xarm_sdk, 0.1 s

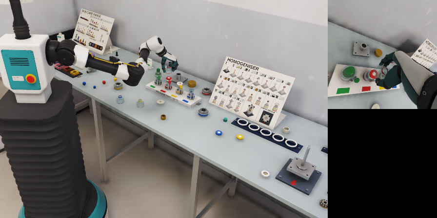R 413 -681 156, 0 0 -100, 43 -90 0, 41, tips 14 17 124, 23 72 125, 6 73 125, -10 41 59, -22 40 53. Base. Camera -1352 -623 1017, 84 -2 -55, -1 -100 2
arm.set_servo_cartesian([413.2, -681.0, 155.8, -179.9, -0.2, 25.4])
arm.set_gripper_position(359)
arm.move_thumb(14.5, 17.3, 124.2)
arm.move_index(23.5, 72.3, 125.5)
arm.move_middle(6.1, 73.3, 125.2)
arm.move_ring(-10.0, 41.3, 59.1)
arm.move_little(-21.6, 40.3, 53.3)
base.move(0.0, 0.0, 0.0)

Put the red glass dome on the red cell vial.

arm.set_servo_cartesian([413.9, -681.3, 135.8, -180.2, -0.1, 25.3])
arm.set_gripper_position(229)
arm.move_thumb(15.6, 23.4, 123.5)
arm.move_index(22.9, 68.3, 124.8)
arm.move_middle(6.1, 70.5, 124.6)
arm.move_ring(-10.4, 40.8, 59.9)
arm.move_little(-21.3, 40.3, 53.2)
base.move(0.1, 0.1, 0.0)
